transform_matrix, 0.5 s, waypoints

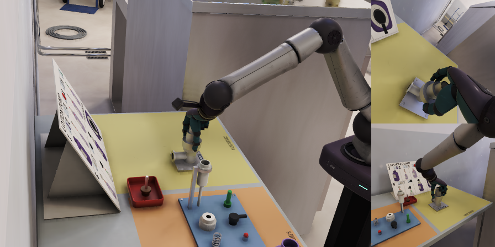R 535 -290 81, 1 0 -100, -35 -94 -1, 61, tips 15 8 125, 24 84 126, 6 84 125, -10 43 56, -22 41 51. Base. Camera 1341 668 821, -55 -68 -48, -81 57 11
matrix: 0.938 -0.348 0.006 0.535 -0.348 -0.938 0.003 -0.290 0.005 -0.005 -1.000 0.081; gripper: 0.061; thumb: 0.015 0.008 0.125; index: 0.024 0.084 0.126; middle: 0.006 0.084 0.125; ring: -0.010 0.043 0.056; little: -0.022 0.041 0.051
base: 0.000 0.000 0.000

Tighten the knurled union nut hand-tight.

matrix: 0.616 0.787 -0.006 0.534 0.787 -0.616 -0.001 -0.286 -0.004 -0.004 -1.000 0.081; thumb: 0.015 0.009 0.125; index: 0.024 0.085 0.125; middle: 0.007 0.084 0.125; ring: -0.010 0.040 0.064; little: -0.021 0.039 0.057
